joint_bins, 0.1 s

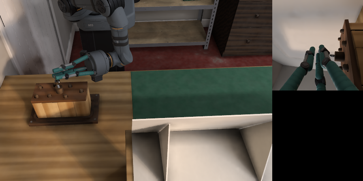R joints 33 -76 63 113 -129 128 -2, 597 -106 1043, 55 -81 20, -46 -50 -74, 15. Torso joints 732. Base. Camera 1332 154 1718, -69 3 -73, 4 100 -1

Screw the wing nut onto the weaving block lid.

130 126 128 127 127 129 126 1 127 128 128 128
